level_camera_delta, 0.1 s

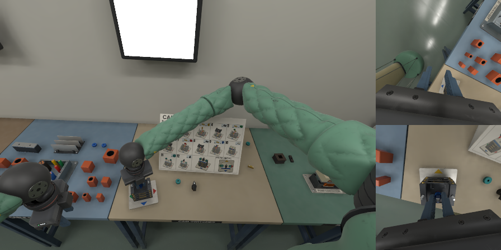R -168 698 359, 0 100 0, 87 0 49, 16. L -341 579 189, 0 100 0, -25 0 97, 33. Base. Camera 1681, 4 69 73, 100 -5 0

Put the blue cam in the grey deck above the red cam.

R499510500500500500495 L500500500 B500500500
